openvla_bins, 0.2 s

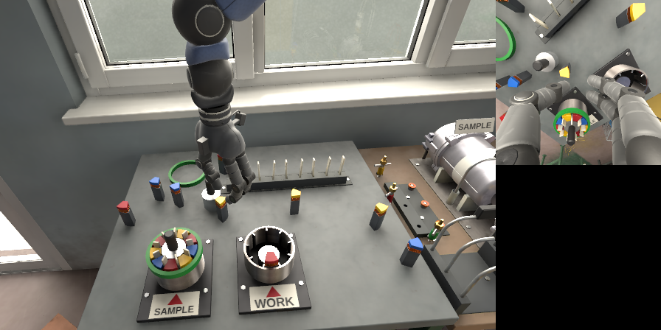R -51 51 660, 5 78 62, 78 36 -51, 30, tips 0 -27 177, 15 25 178, -15 26 178. Base. Camera 593, -4 -77 -63

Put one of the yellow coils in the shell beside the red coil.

118 121 144 128 108 113 50 128 128 128 128 128 128 128 128 128 128 128 128
